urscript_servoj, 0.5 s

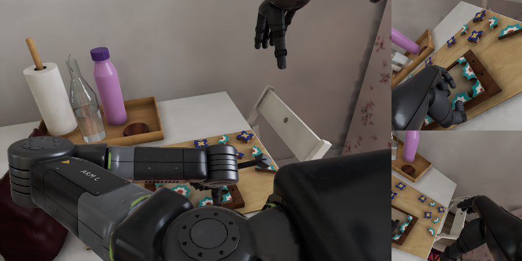R joints 129 14 -77 97 -93 102 -98, 437 22 409, 0 0 -100, 100 0 0, 96, tips 15 -12 123, 21 106 124, 4 106 125, -13 107 122, -28 104 102. L joints 92 48 -107 136 35 -85 99, 405 159 55, 0 3 -100, -100 -7 -1, 17, tips 17 -25 106, 17 -69 108, 7 -44 74, -10 -40 66, -21 -39 60. Torso joints 207. Base. Camera -105 247 621, 82 -9 -57, -15 -99 -6
servoj([2.2600, 0.2469, -1.3513, 1.6919, -1.6316, 1.7791, -1.7131]) # right
rq_move(0) # right
set_thumb([0.015, -0.012, 0.123]) # right
set_index([0.021, 0.106, 0.124]) # right
set_middle([0.004, 0.106, 0.125]) # right
set_ring([-0.013, 0.107, 0.122]) # right
set_little([-0.028, 0.104, 0.102]) # right
servoj([1.6076, 0.8413, -1.8603, 2.3736, 0.6126, -1.4828, 1.7327]) # left
rq_move(210) # left
set_thumb([0.017, -0.025, 0.106]) # left
set_index([0.017, -0.069, 0.108]) # left
set_middle([0.007, -0.044, 0.074]) # left
set_ring([-0.010, -0.040, 0.066]) # left
set_little([-0.021, -0.039, 0.060]) # left
set_torso([0.207])
set_base([0.000, 0.000, 0.0000])

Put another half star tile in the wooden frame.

servoj([1.6158, 0.8435, -1.8517, 2.3799, 0.6263, -1.4892, 1.7286]) # left
rq_move(205) # left
set_thumb([0.017, -0.022, 0.111]) # left
set_index([0.016, -0.073, 0.114]) # left
